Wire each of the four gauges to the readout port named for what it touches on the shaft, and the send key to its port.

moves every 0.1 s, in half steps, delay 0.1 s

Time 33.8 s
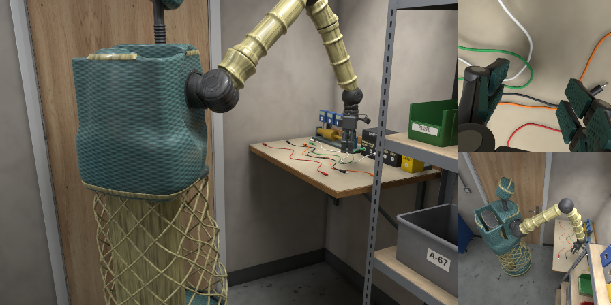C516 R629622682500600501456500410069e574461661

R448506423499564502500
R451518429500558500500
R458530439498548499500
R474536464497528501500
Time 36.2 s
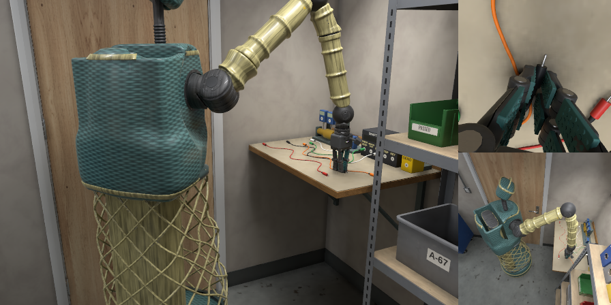C516 R617637662501600500417501444011e581465658

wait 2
R498482499
R501456503499494502500e472468496
R510440518499474502500e463460495
R520438535500454500500e466464497
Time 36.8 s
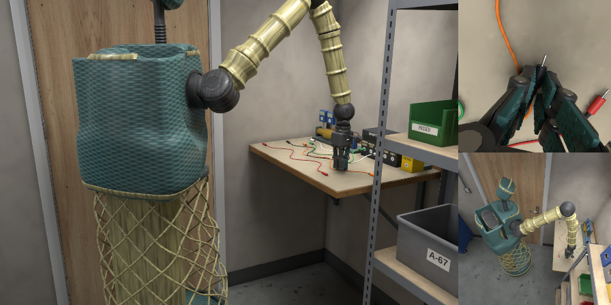C516 R617633662500600500418500443011e578462657

R535454549500442500500
R543476559500438500500
R547492564500436500500
R545498563502436501500
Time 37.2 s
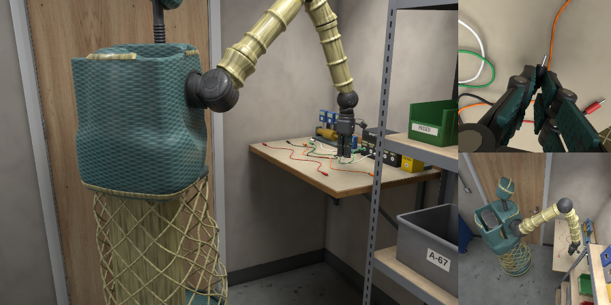C516 R623623672500600500447500415011e573458657

R543498562502436501500
R545500563501436498500
R547504564501438498500
R547508560502438501500
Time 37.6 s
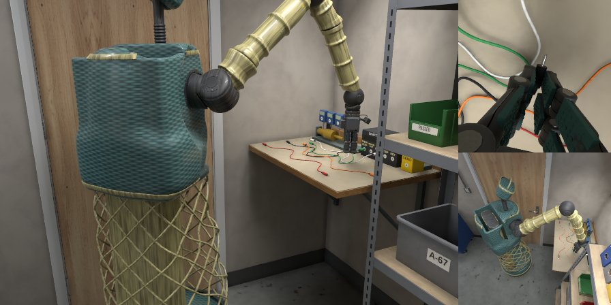C516 R633623686500600499494499400011e578463657

R550516554502444501500
R550524544501454498500
R541524532501472498500
R527520518
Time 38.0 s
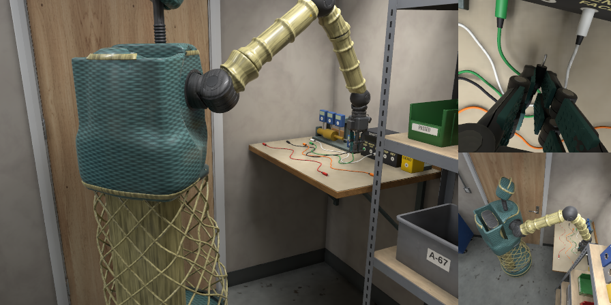C516 R643626696499600499531500405011e587472657

R513510506
hold
hold
hold
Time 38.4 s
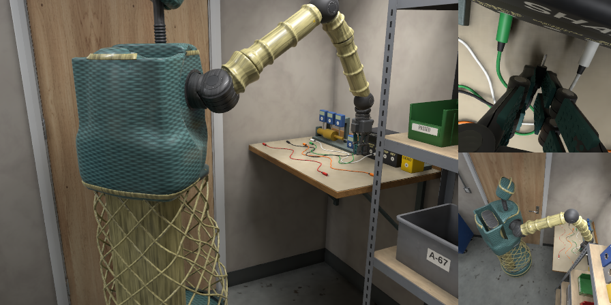C516 R648630700500600500539500408011e590476657

R511498509
R523496515
R525498514
R518500509
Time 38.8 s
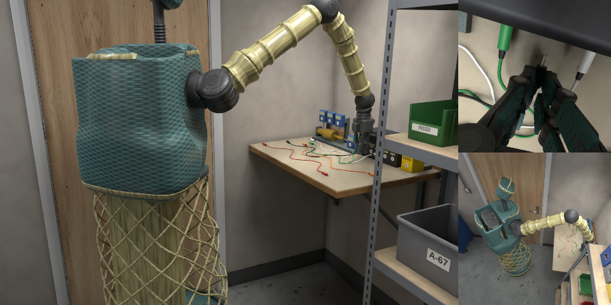C516 R651629702500600500539500408011e590477658

R513498506
R511496505501500498500
hold
hold
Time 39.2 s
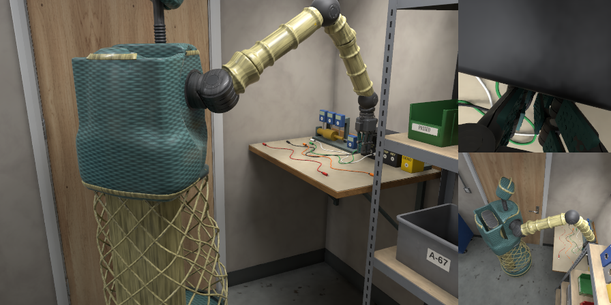C516 R654629703500600500539500408011e592480658

hold
R508498503
R513498506501500498500
R514498507502500497500
